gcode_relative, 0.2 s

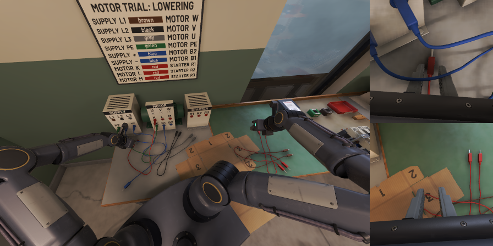R 168 -564 215, 38 -26 -89, -56 -83 0, 24. L 560 30 30, 27 -39 -88, -83 -56 0, 24. Base. Head -31 52. Camera 36 -41 749, 53 -32 -78, -52 -85 0

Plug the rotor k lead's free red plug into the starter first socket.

T2 G91 G1 X1.2 Y0.3 Z-1.1
